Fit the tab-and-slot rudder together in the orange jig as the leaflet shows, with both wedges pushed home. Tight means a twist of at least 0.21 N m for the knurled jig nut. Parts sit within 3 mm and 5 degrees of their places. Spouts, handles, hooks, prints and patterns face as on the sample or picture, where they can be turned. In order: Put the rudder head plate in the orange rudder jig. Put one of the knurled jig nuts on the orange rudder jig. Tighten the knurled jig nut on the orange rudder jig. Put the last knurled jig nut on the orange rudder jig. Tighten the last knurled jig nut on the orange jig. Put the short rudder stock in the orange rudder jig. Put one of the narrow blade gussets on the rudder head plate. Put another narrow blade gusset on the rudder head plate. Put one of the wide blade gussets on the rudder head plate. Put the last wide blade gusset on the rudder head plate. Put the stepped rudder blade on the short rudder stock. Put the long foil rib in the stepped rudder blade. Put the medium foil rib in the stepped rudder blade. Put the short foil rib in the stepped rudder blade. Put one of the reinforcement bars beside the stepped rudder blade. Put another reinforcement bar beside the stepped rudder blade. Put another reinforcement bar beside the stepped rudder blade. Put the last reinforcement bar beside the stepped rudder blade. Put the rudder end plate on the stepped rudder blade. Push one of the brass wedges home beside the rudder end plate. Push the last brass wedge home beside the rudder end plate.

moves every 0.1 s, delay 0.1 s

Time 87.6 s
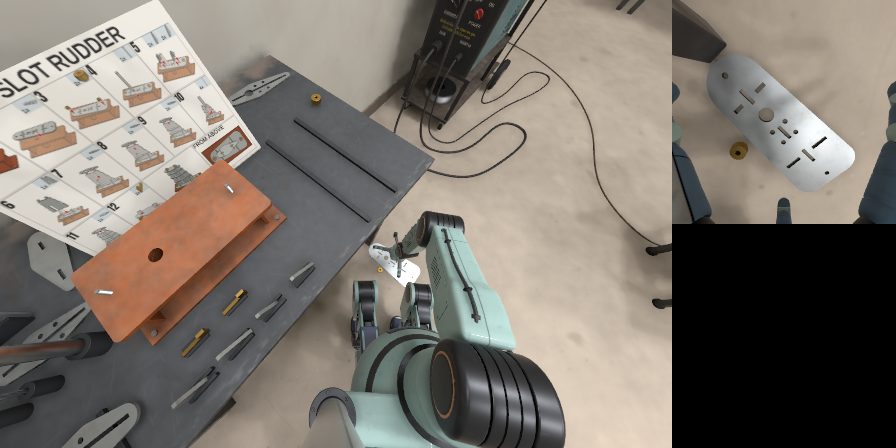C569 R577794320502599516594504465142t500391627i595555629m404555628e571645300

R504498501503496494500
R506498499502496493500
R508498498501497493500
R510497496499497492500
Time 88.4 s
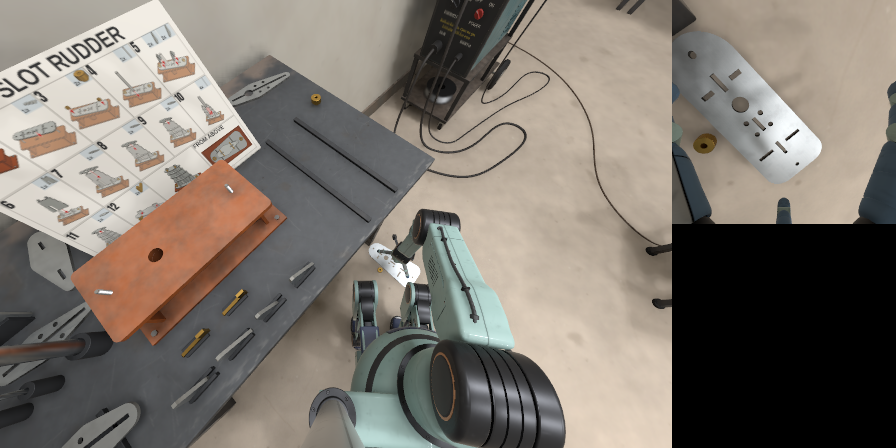C569 R585791317522596518595482476142t500391627i595555629m404555628e568644301

R512495484493497491500
R507497490496499494500
R502499496498500497500
hold
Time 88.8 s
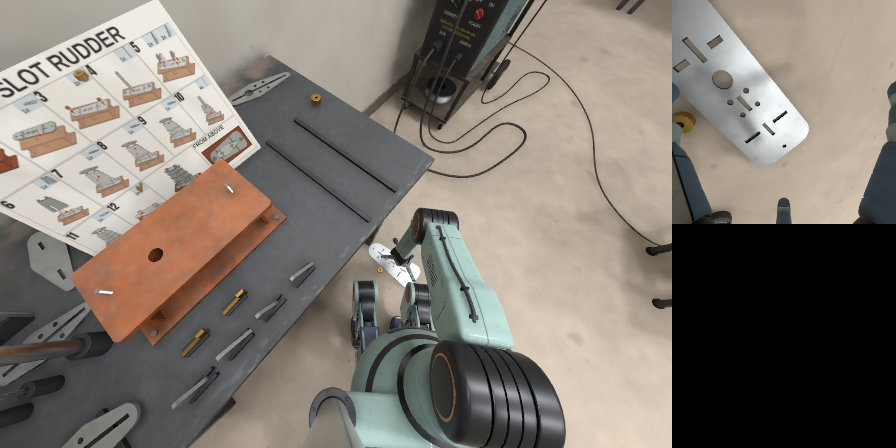C569 R589790312532594512593470480142t500391627i595555629m404555628e567643302

hold
hold
B500499500
B500496500
B501493500
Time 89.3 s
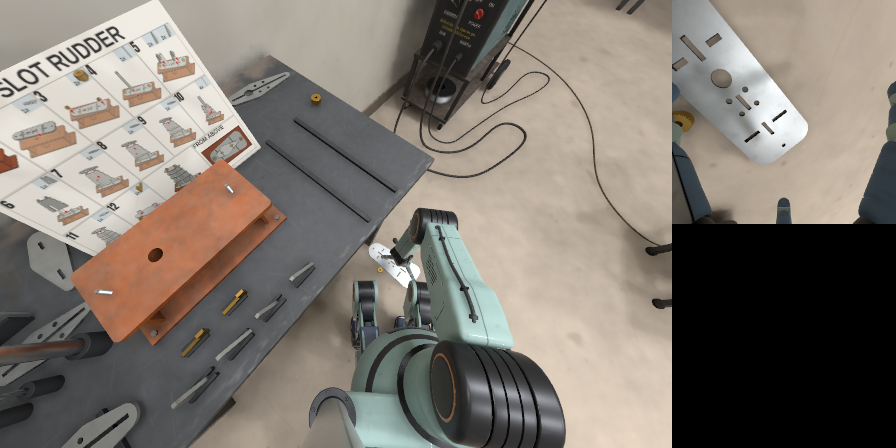C569 R590790312533594511593470481142t500391627i595555629m404555628e566644302

B501491500
B501489500
B502486500
B502483500
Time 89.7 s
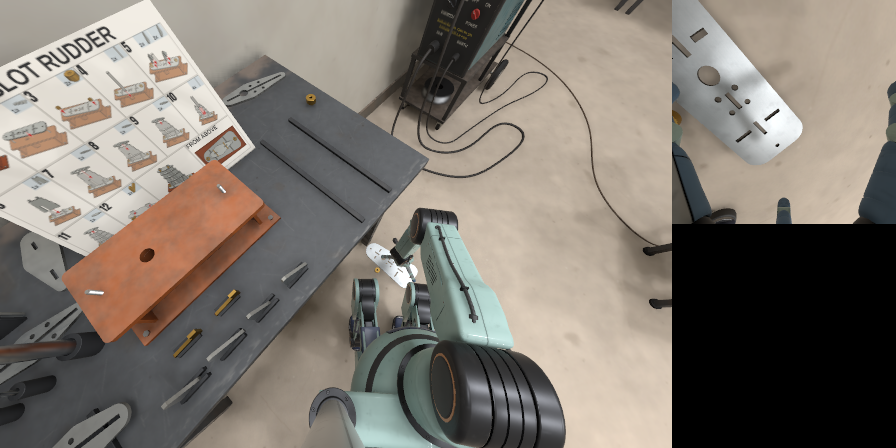C569 R590790312533594512593470481142t500391627i595555629m404555628e566644302

B502481500
B502478500
B503476500
B503474500
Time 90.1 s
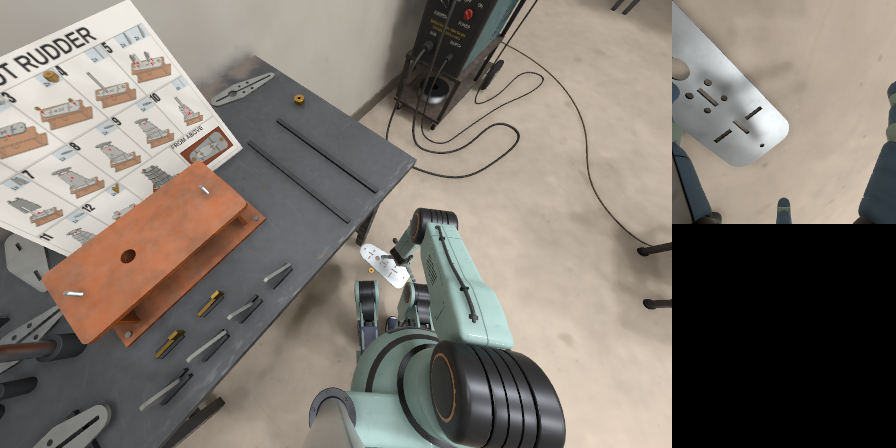C569 R589790312533594512593470481142t500391627i595555629m404555628e565644302

B503473501
B503471501
B504468500
B504467500
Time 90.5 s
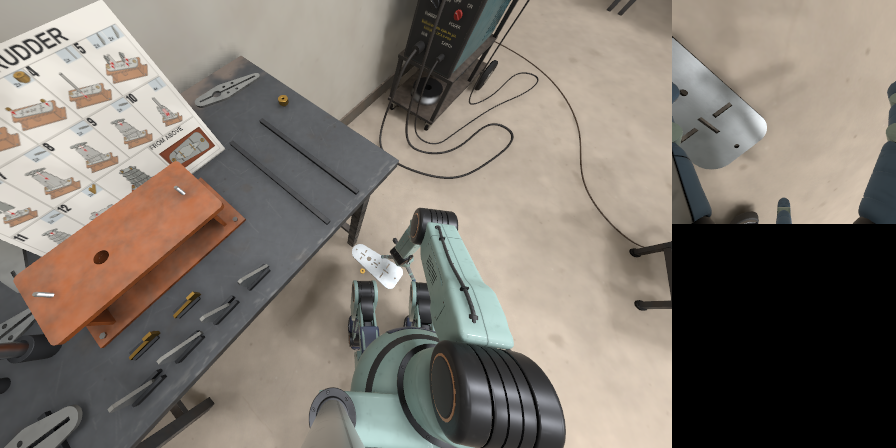C569 R590790312533594512593470481142t500391627i595555629m404555628e565644302

B504466500
B504464500
B504463500
B504462500
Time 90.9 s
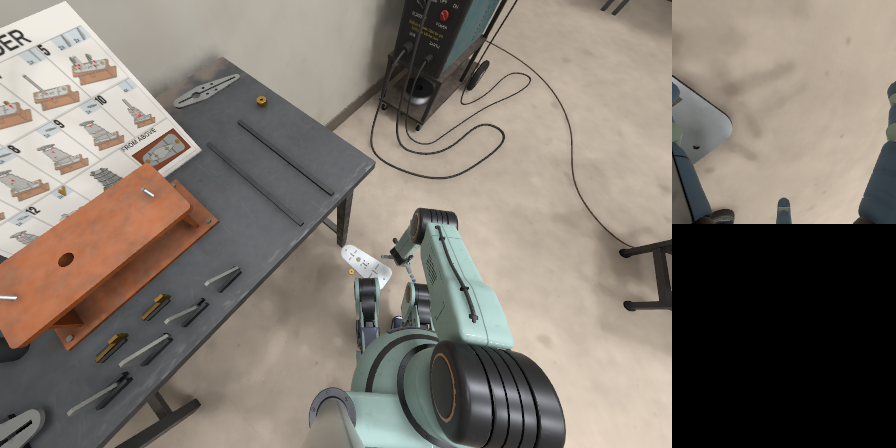C569 R589790312533594512593470481142t500391627i595555629m404555628e564644302

B504462500
B504461500
B504461501
B505461501
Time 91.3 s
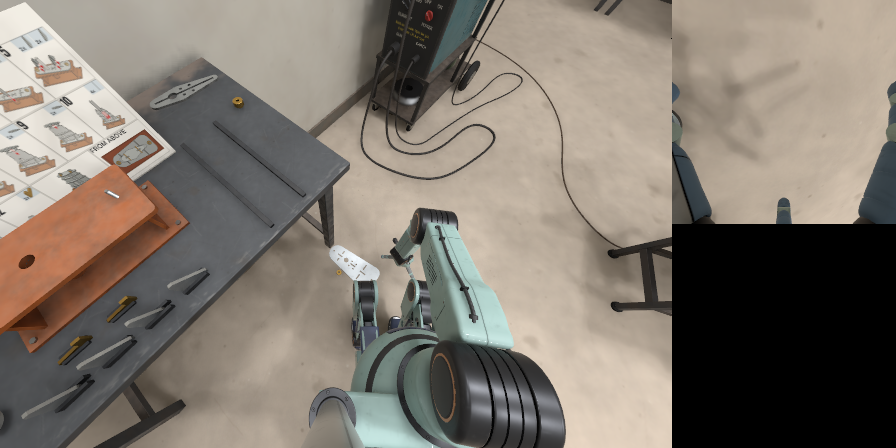C569 R589790312533594512593470481142t500391627i595555629m404555628e564644302

B505461500
B505460500
B504460500
B504461500
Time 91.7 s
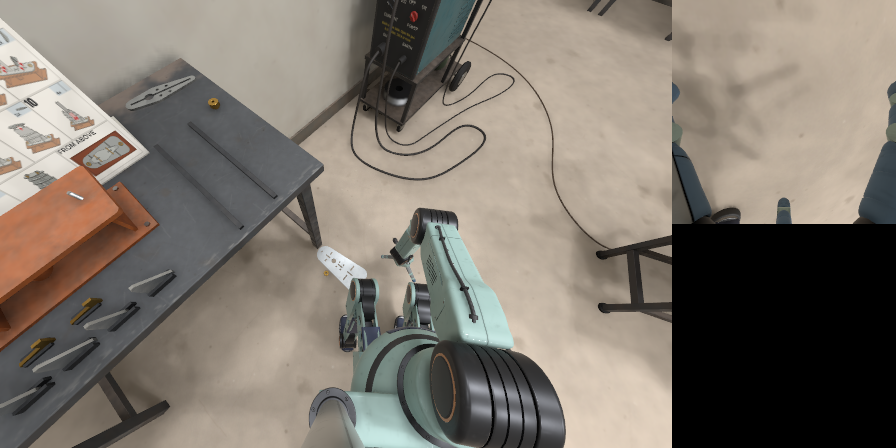C569 R589790312533594512593470481142t500391627i595555629m404555628e564644302

B504462500
B504462500
B504463500
B504464501
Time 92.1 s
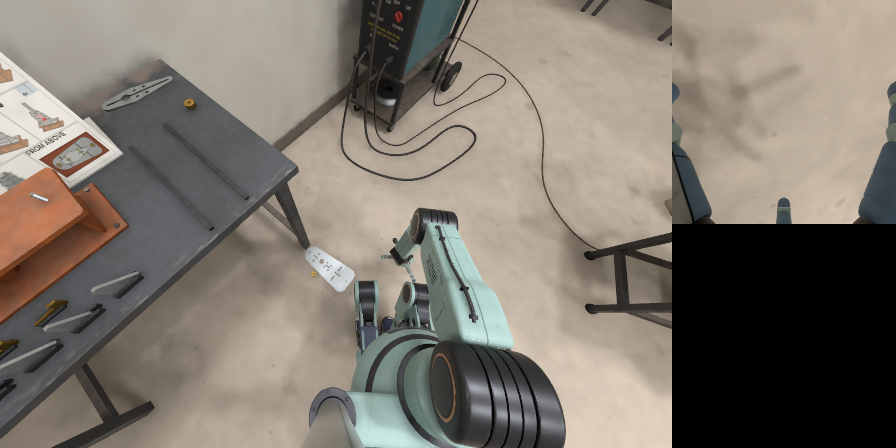C569 R589790312533594512593470481142t500391627i595555629m404555628e564644302

B504466501
B504467500
B504469500
B503471500
